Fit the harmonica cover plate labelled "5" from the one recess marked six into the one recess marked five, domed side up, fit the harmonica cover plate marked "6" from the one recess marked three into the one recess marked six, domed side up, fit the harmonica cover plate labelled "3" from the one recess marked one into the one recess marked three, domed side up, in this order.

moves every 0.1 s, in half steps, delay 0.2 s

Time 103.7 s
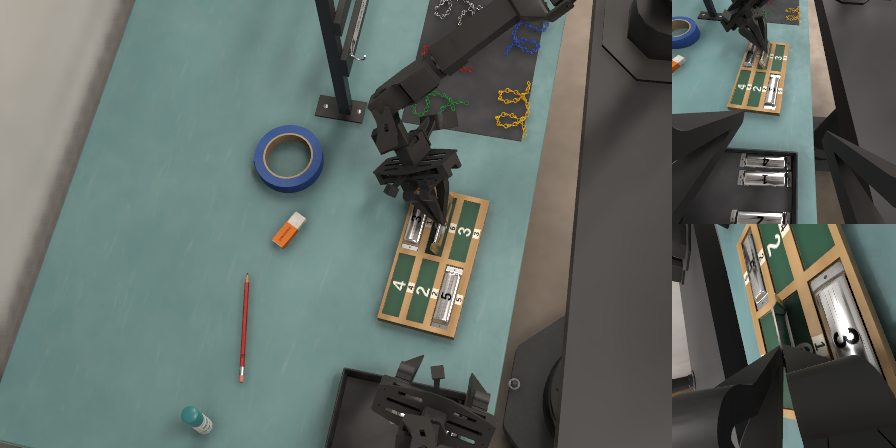C568 R498859390537564432429566523002 L499825324518573566591514460066

hold
R496480493498500504534
hold
hold
hold
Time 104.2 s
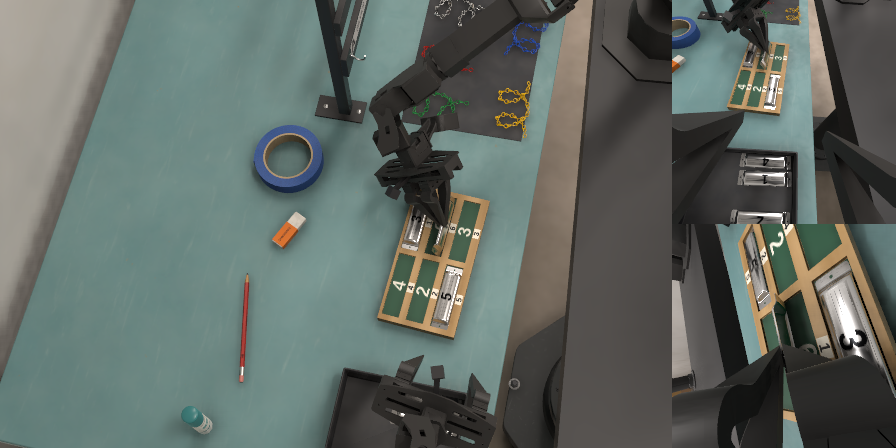C568 R499859389538564433429566523002 L499825324518573566591514460066

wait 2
R493480497
R489480502
R487480506498502504500
R483480510498504504500
R485480507
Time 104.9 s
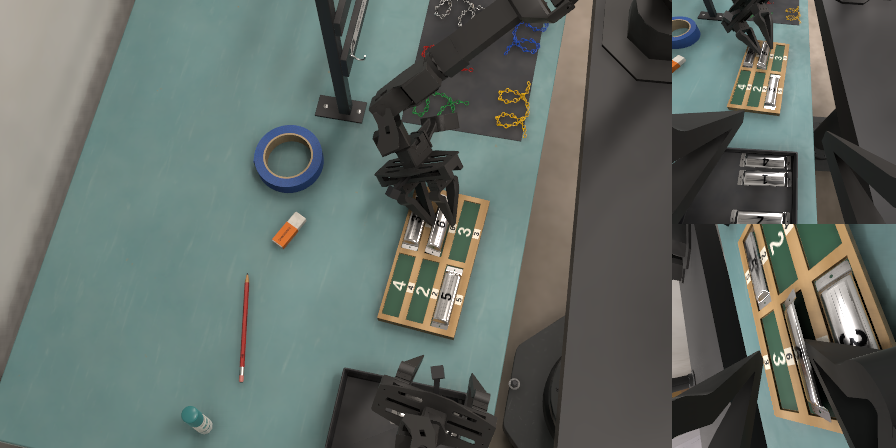C568 R499859390538564433429566523036 L499825324518573566591514460066

R493480497498500504500
R502480487
R506480482498496504500
R500480488498498504500
